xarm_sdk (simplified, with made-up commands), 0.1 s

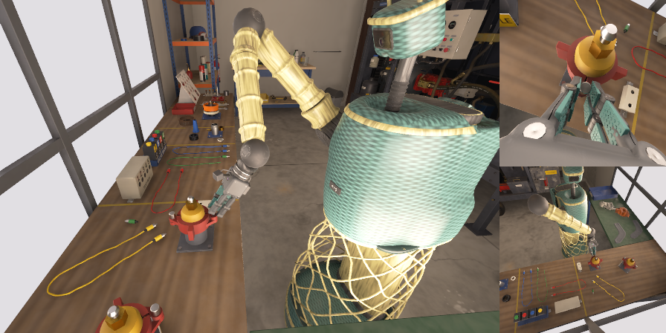R 613 -55 134, 53 -8 -84, -14 -99 1, 17. Base. Camera 700 552 651, -27 -82 -51, -95 31 1
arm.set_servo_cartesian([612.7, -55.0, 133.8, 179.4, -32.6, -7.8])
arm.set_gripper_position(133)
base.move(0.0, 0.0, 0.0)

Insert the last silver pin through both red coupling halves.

arm.set_servo_cartesian([612.9, -55.2, 128.6, 179.4, -32.7, -7.8])
arm.set_gripper_position(65)
